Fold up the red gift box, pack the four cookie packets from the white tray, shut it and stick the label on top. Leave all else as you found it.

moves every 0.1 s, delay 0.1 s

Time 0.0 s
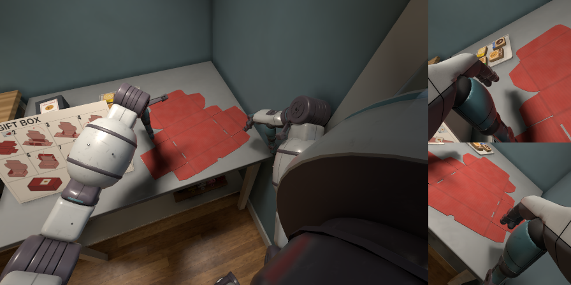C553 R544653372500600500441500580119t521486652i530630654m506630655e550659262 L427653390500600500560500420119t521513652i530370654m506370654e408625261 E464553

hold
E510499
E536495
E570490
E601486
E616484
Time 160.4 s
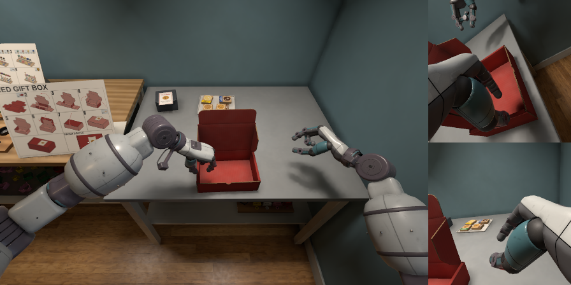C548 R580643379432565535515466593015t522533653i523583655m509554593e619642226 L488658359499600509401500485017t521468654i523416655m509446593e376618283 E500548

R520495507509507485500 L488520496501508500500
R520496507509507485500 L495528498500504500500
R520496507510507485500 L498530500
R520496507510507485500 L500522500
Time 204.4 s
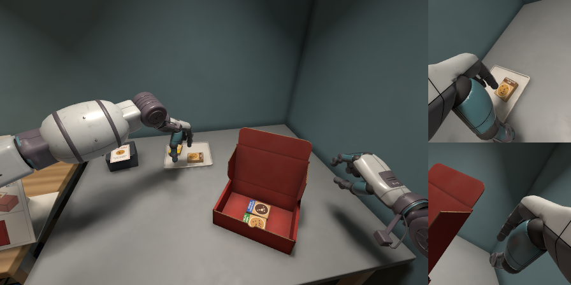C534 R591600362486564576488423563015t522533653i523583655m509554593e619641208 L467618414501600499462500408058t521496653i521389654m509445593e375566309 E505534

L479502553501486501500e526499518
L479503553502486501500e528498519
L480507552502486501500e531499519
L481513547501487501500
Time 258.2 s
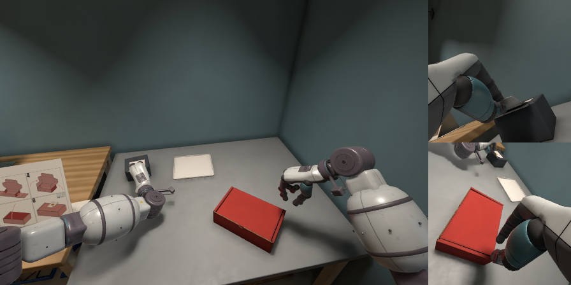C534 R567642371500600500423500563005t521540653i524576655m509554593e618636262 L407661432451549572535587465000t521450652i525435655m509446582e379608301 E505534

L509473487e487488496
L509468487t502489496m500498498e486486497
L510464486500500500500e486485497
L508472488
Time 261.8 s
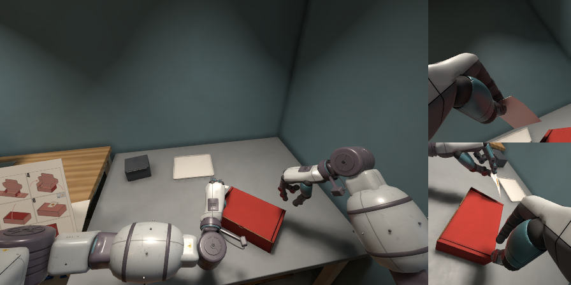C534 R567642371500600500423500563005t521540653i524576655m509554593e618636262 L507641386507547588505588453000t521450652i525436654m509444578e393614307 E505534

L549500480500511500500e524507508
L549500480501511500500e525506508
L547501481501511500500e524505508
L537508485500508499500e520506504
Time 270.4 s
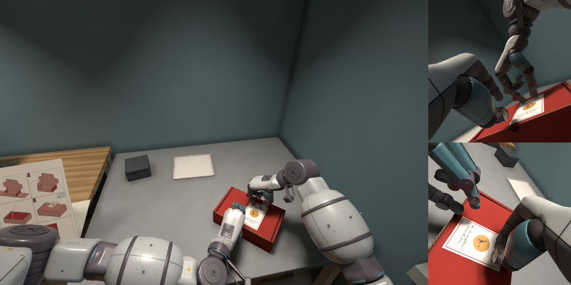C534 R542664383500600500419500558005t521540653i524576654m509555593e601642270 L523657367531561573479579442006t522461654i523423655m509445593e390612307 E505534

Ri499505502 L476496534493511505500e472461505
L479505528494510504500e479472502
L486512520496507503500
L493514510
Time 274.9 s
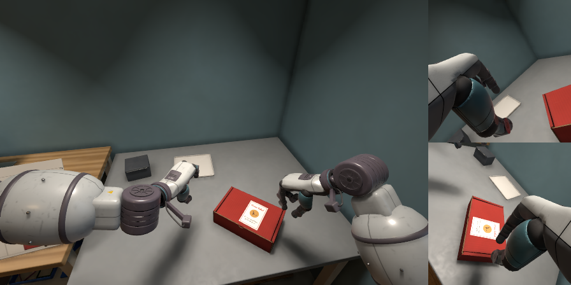C534 R559633354500600500438500579006t521540653i523577655m509555593e616642252 L482623369515587547474550417038t522482653i522402655m509445593e355564299 E505534

hold
hold
E509500
E533502
E565504
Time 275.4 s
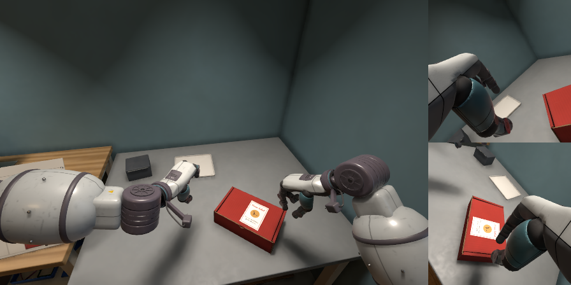C534 R561633353500600500439500579006t521540653i523577655m509555593e616642250 L483623369516587547473550418038t522482653i522402655m509445593e355564301 E506534

E592506
E603507
E591506
E561504
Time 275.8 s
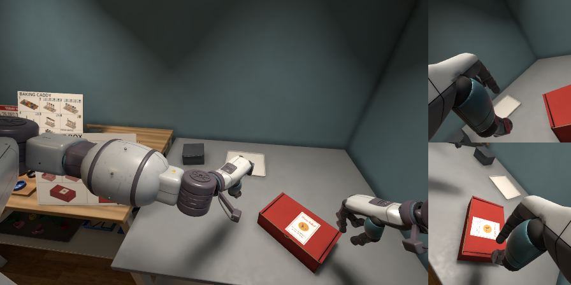C536 R600632325500600500470500595006t521540653i523577655m509555593e616641209 L532622367531587539446550432038t522482653i522402655m509445593e389564347 E526535

hold
hold
hold
hold
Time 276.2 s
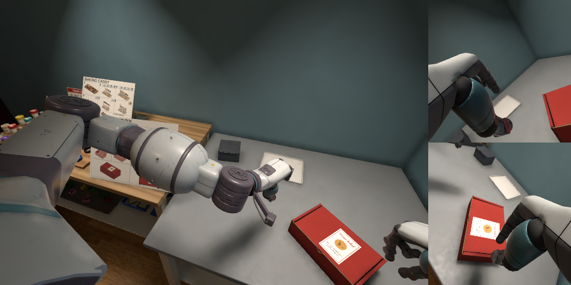C536 R614632308500600500486500599006t521540653i523577655m509555593e612641192 L553622360537587533436550441038t522482653i522402655m509445593e409563363 E535536

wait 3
Lt500503501i500495501m499500505
Lt500513501i503487501m498497524
Lt500522501i505475500m497470550
Lt500525499i506477499m498442552
Lt500519497i504488499m499432533
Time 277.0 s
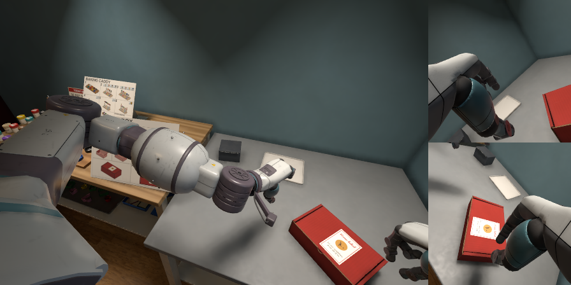C536 R614632308500600500486500599006t521540653i523577655m509555593e612641191 L554622360537587533436550441061t521495655i524386656m507440622e409563363 E535536

Li504494498
Li502496499m500478501
Lm500493499
L497499502500499501500t500498501i500504501m500502500
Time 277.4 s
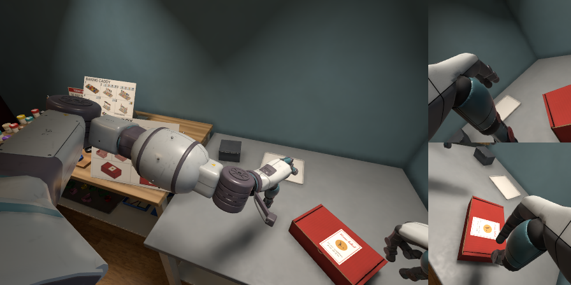C536 R614632308500600500486500599006t521540653i523577655m509555593e612641191 L554622360537587533436550441119t521514652i530371654m506373655e409563363 E535536

L483493511498498503500t500494501i500509501m500507499
R499500500 L467486522495496506500t500491502i500511501m500510500
L457480529493495507500t500489501i500510500m500510500e458472483
L456480530493495507500t500489500i500510499m500511500e459471482
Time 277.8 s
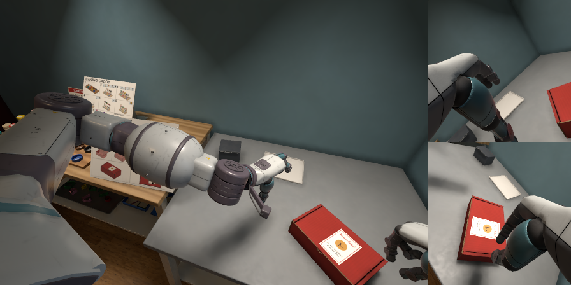C536 R613632308500600500486500599006t521540653i523577655m509555593e611641191 L547620364532589532436545438110t521509653i530380655m506378654e402560361 E535536

L457481530493495508500i500510500m500511500e462473481
R501501500 L458482530493495508500i500510500m500511500
L458480530493495508500t500498498i500510500m500511500
L457481529493495508500t500495500i500511500m500511500
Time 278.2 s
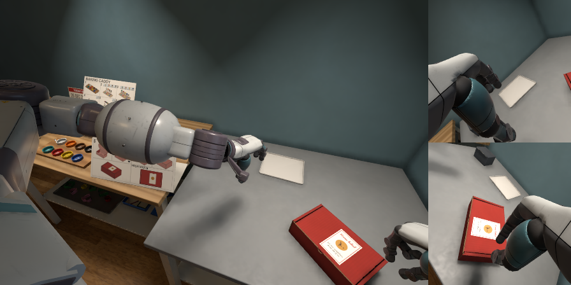C536 R614632308500600500486500599006t521540653i523577655m509555593e612641191 L529612376521595525437532430084t522497653i530393655m506392654e386549353 E535536

L457481530493494508500t500492500i500511500m500511500
L457482530493494508500t500490500i500506500m500511500
L458484530493495508500t500489500i500505500m500505500
L458484530493495508500t500489500i500504500m500504500
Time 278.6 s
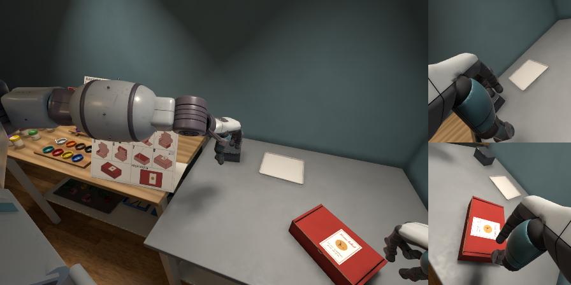C536 R614632308500600500486500599006t521540653i523577655m509555593e612641191 L511605388509598516439518423063t522490653i529406655m506406654e375545344 E535536

L457485531493494509500t500489500
L456486532493494509500t500499500i500502500m500502500
L456489532493495508500t500495499i500505499m500503499
L457490532493495508500t500499500i501500500m499500500e495494495
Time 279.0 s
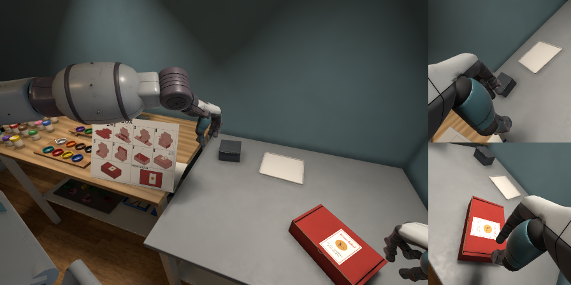C536 R614632308500600500486500599006t521540653i523577655m509555593e612641191 L493599399497600506444504417048t522478653i529410655m506410654e369544339 E535536

L457491532493494509500t500499500i500499500m500499500
L457491533493494509500t500495500i500501500m500501500
L456494533493494509500t500499500i500499500m500499500
L456496534493495509500t500498500i500501500m500500501
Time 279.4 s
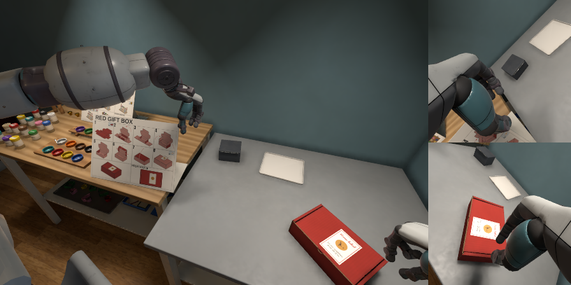C536 R614632308500600500486500599006t521540653i523577655m509555593e612641191 L475595412486599495451489414045t522476653i530411654m506410654e367542337 E535536

L456497534493495509500i500498500m500499500
L456498533493494509500
L456498533494494509500
L456499534494494509500e511495510
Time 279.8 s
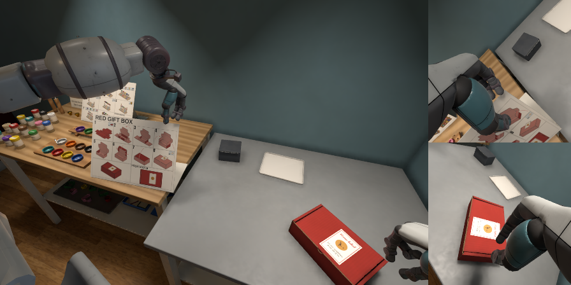C536 R614632308500600500486500599006t521540653i523577655m509555593e612641191 L456593425476596483459474412044t522475653i530410654m506410654e369542339 E535536

L456500534493495509500e514494512
L456499534493495509500e516494514
L456501534493495509500e518495515
L457503533494495509500
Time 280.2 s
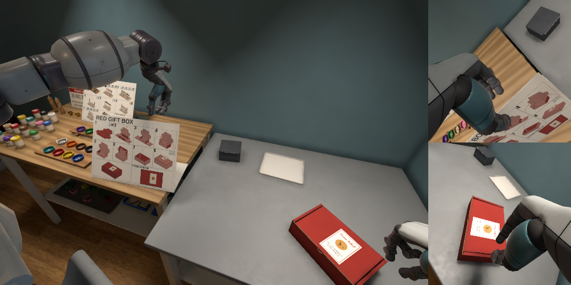C536 R614632309500600500486500599006t521540653i523577655m509555593e612641192 L438593438467590471470461413044t522475653i530410654m506410654e374540344 E535536

L459507525495496508500
L463516514496496507500
L476514506
L491505502
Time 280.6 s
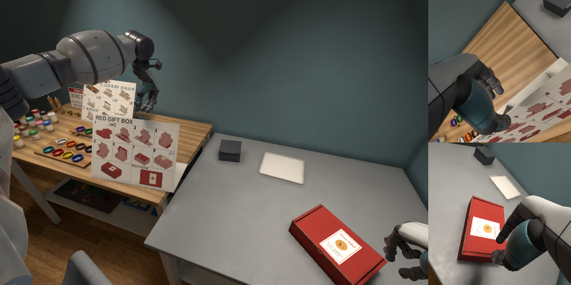C536 R614633308500600500486500599006t521540653i523577655m509555593e612641191 L420596447461583461480451415044t522475653i530410654m506410654e380540348 E535536

hold
hold
hold
hold
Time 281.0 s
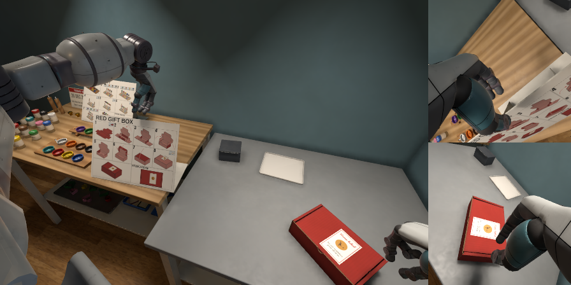C536 R614633308500600500486500599006t521540653i523577655m509555593e612641192 L418597448460583461481451415044t522475653i530410654m506410654e380540348 E535536

L498506492t500499500i500501500m500501500
L496511484500501501500t500495500i500504500m500505500
L493515483t500492500i500508500m500508500
L493515487t500490500i500510500m500510500
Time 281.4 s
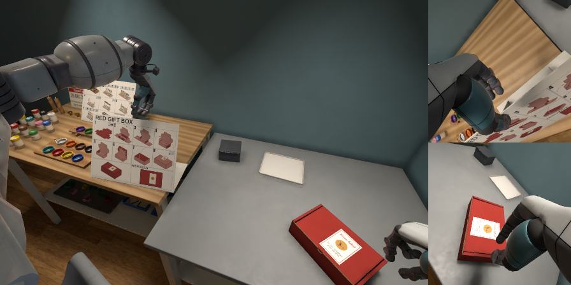C536 R614633308500600500486500599006t521540653i523577655m509555593e612641191 L417599445459583461481451415041t522473653i530411654m506411654e377541346 E535536

L492517490t500499500i500501500m500499500
L492517492t500495499i500503499m500501500
L491518493t499500500i500502500m500502500
L492516493t500497500
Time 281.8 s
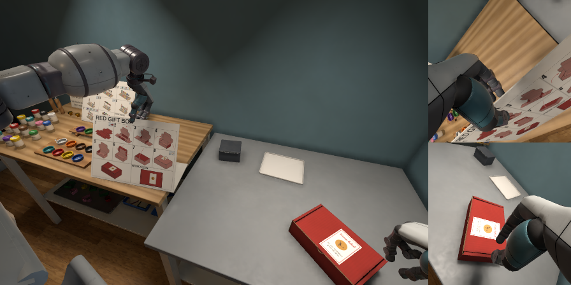C536 R614633308500600500486500599006t521540653i523577655m509555593e612641191 L414606440459582462481451415029t522466653i530417654m506416654e373543342 E535536

L495510495i500503500m500503500
Lt500497500i500501500m500501500
Lt500501500
Lt500501500
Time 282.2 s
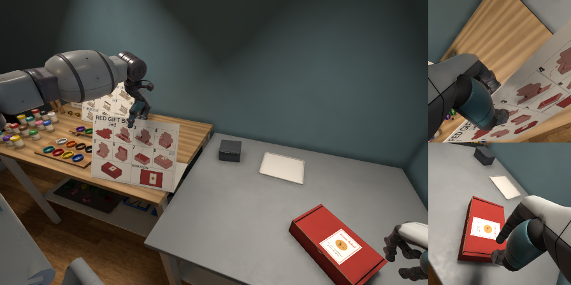C536 R614632308500600500486500599006t521540653i523577655m509555593e612641191 L412610438459583461481451415021t522463653i530421654m506421654e371544340 E535536

Lt500496499i500503499m500502499
Lt500500501i500501500m500501500
Lt500499500
Lt500501501i500498501
